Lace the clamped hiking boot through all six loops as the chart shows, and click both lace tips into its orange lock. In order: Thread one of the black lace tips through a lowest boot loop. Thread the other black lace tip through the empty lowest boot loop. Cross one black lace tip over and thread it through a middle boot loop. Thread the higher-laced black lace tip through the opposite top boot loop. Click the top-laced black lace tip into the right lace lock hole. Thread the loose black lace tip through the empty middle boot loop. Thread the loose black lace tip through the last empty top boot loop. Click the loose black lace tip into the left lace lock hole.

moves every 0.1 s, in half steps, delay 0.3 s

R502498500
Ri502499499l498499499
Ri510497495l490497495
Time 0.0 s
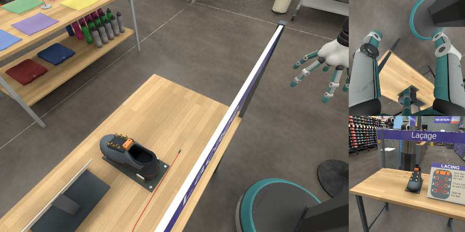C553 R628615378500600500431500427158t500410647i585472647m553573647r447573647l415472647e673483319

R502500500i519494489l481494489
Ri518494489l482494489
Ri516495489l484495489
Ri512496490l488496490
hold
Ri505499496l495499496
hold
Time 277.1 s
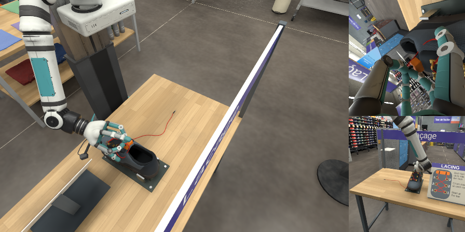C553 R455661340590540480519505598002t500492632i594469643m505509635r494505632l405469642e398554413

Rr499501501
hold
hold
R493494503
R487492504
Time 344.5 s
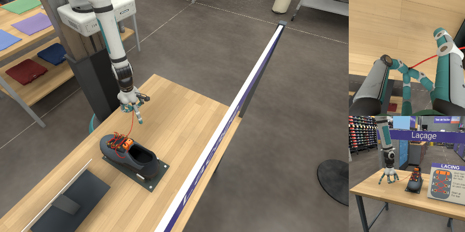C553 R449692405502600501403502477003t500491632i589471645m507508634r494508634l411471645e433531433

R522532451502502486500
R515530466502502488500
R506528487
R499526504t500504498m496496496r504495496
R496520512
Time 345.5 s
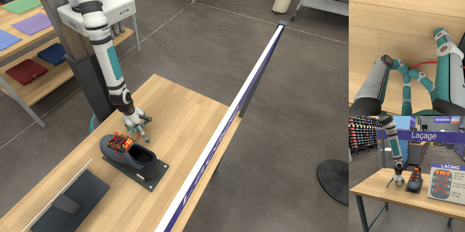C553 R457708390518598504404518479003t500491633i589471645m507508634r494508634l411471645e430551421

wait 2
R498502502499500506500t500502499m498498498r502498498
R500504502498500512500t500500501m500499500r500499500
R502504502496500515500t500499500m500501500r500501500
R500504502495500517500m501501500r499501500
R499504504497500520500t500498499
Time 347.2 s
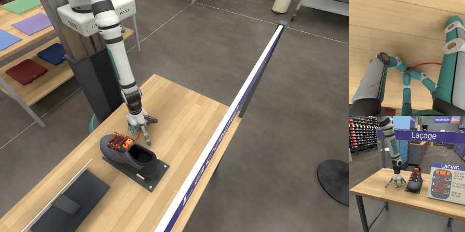C553 R457709390500600500402500479014t500485632i609465632m509512633r491512633l393465635e437552424

R503498494500496500500l503501503
R501498496
R501500496498498500500
R501500496498498500500
R500498498500498500500
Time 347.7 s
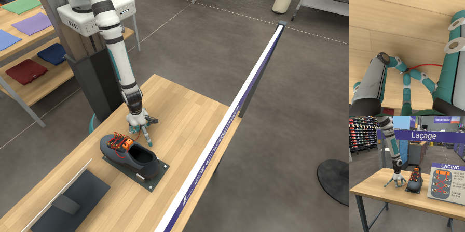C553 R458709389500600500403500477014t500485632i613464629m509512633r491512633l387463629e438553424

hold
hold
R496498499500512500500
R494498499500522500500
R496498501500516500500
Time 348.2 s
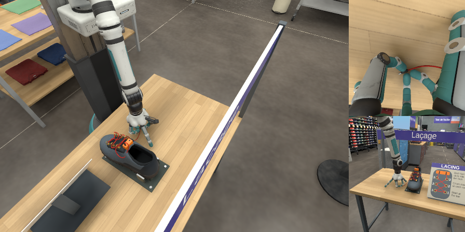C553 R458709388500600500403500475014t500485632i613464629m509512633r491512633l387463629e438553424

hold
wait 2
Rt500503500m498497500r502497500
Rt500505500m497496500r503496500
Rm497496500r503496500
Rt500505500m496496499r503496499
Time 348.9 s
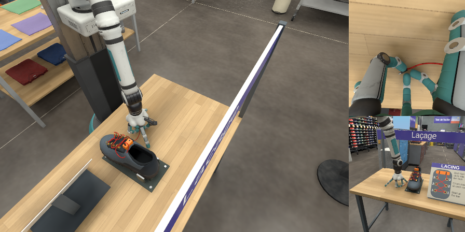C553 R457709388500600500401500486014t500485632i613464629m509512633r491512633l387463629e437553424

Rt500505500m496496499r504495500
Rt500505500m496495500
Rt500501499m496496500r502499498
Rt500502497i498500502m498499497r503497495l502501502
Rt500505497i495501505m496497496r505494495l505502504
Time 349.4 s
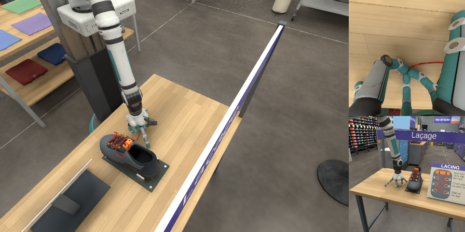C553 R457709388500600500401500486004t500491633i613464629m507508634r493508634l387463629e437553424

R498500500i494502505l506502505
Rt500505498i494502505l506502505
Ri495502504l506502505
Ri494502505l506502505
Ri494502504l506502504
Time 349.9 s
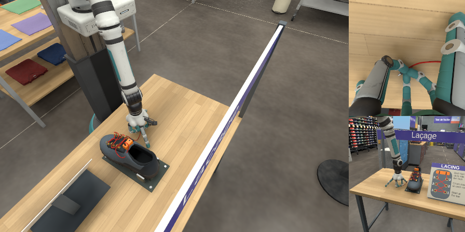C553 R457709388500600500401500486001t500493633i609464632m506506633r493508635l392465633e437553424

hold
Ri498501501
R498500502i496501503l504501503
R498494500
R498488500
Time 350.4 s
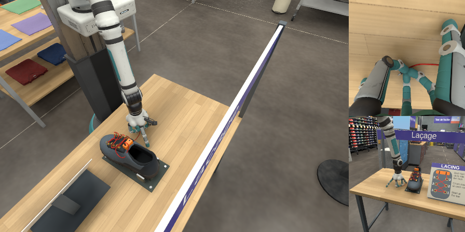C553 R457709388500600500401500486001t500493634i602467638m506505634r494508636l398467638e437553424

R498480498
R500472498i500501500r504495495
R500474498
R498482498
Ri499500500l499500499
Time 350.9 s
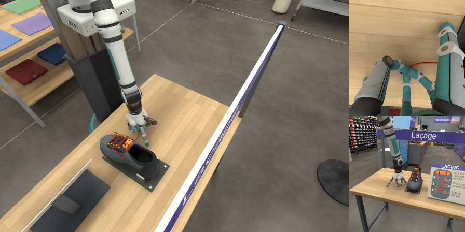C553 R457707387500600500401500486001t500493634i599468640m506505634r494508636l401468641e437551424

hold
R500498502
Rl501500500
hold
hold
R498494502501500496500t500506495m495496496r506493494
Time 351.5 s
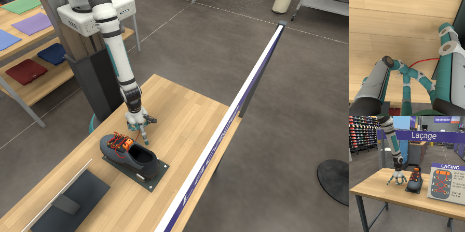C553 R458703387500600500401500486001t500493634i598468640m506505634r493508635l401468640e436548425

R498486502499502492500t500509493i497501502m494494494r507491492l502501502
R497476504499502484500t500509492i495501503m494494493l505502503
R497470506497500479500i494502503l506502503
R497468504495500479500i495502503r507491491
R498468502493500481500i496501502l504501502
R496468499493498483500
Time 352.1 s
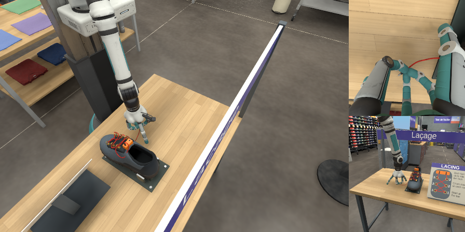C553 R458700387506600499401506487001t500493634i596469642m505505633r493508635l404469642e434545425

R496468499493498483500
R498468498490498484500
R499468496488496486500
R497470493486496488500
R497470493483496489500
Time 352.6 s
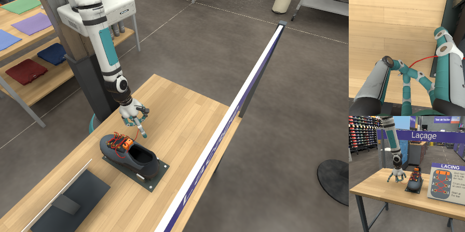C553 R458692387523597494404522485000t500493634i590470645m505505633r493508635l410471645e427537426

R499468494481496489500
R499464492480494489500
R498464490477494490500
R496460485473494490500
R497456481469492489500
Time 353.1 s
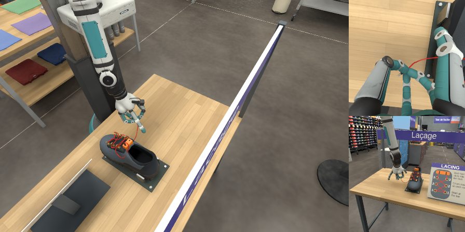C553 R458684385534592482407530478000t500493634i590470645m505505633r493508635l410471645e423530429

R497454477465490490500
R498456473463490492500
R496460471460492494500
R497462469460492494500
R500462464463494492500
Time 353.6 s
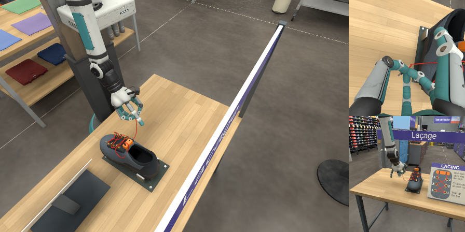C553 R458673380544581462412531464000t500493634i590470645m505505633r493508635l410471645e420524432

R501464456463496490500
R502470448461498488500
R504472438462500486500
R504476436464502486500
R504478438468502487500
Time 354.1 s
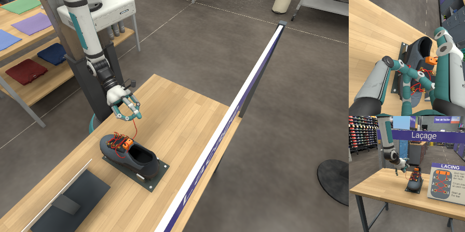C553 R458663371551563442416522450000t500493634i590470645m505505633r493508635l410471645e418525430

R502484446473502490500
R499490453481502493500
R498496463489502494500
R495502469494500497500
R496506475
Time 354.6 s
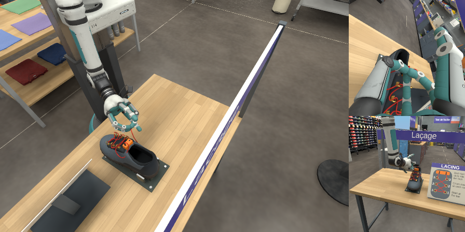C553 R459656352557533425418514444000t500493634i590470645m505505633r494508635l410471645e417536423

R495504481498500500500
R496502489
hold
hold
hold
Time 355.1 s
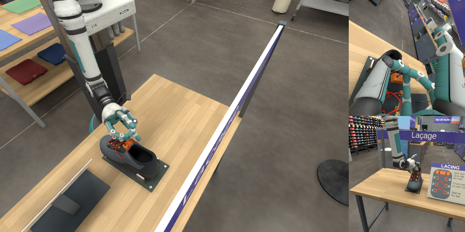C553 R459656344557528423418513444000t500493634i590470645m505505633r494508635l410471645e416541420

hold
R495498507
R490498513
R485502518
R482506522
R481516517
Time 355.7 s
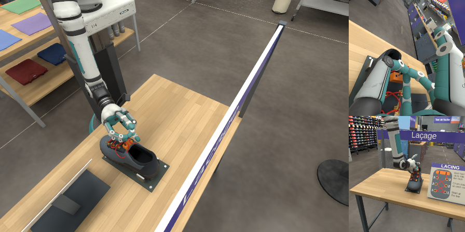C553 R458656343557528423418513444000t500493634i590470645m505505633r494508635l410471645e415541420

R482524511
R485526508
R489522508
R495516507
R497510508
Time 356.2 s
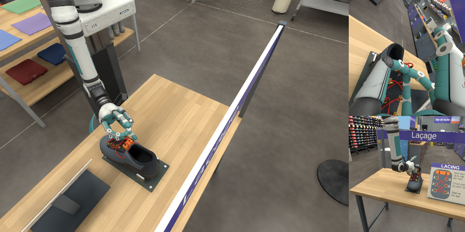C553 R454661348557528423418513444000t500493634i590470645m505505633r494508635l410471645e413543418

R499504506
R499500504
hold
hold
R497500504
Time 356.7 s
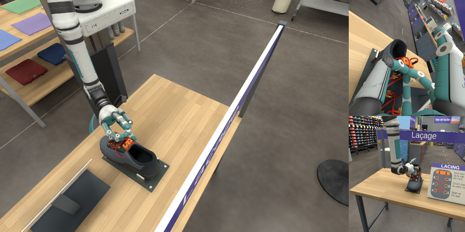C553 R452664349557528423418513444000t500493634i590470645m505505633r494508635l410471645e412547417

R497502506
R497504508
R499504508
R497502506
hold
R497496506
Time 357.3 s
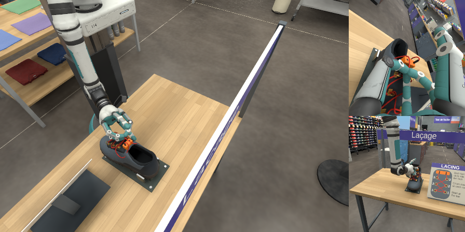C553 R452665350557528423418513444000t500493634i590470645m505505633r494508635l410471645e412548416

hold
R497494506
R497494506
R497494508
hold
